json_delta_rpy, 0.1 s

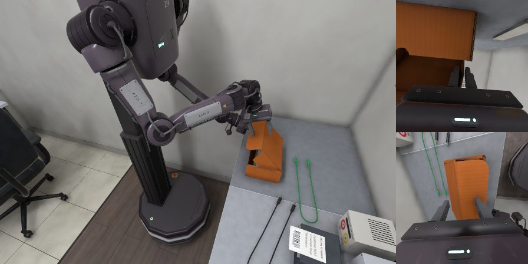R 505 40 183, 37 0 -93, -93 -2 -37, 62. L 509 145 106, 97 1 -25, -1 100 -1, 14. Base. Camera 492 -628 753, -29 69 -66, 94 34 -5

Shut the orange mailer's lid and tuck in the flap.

{"left": {"grip": 0.16}}
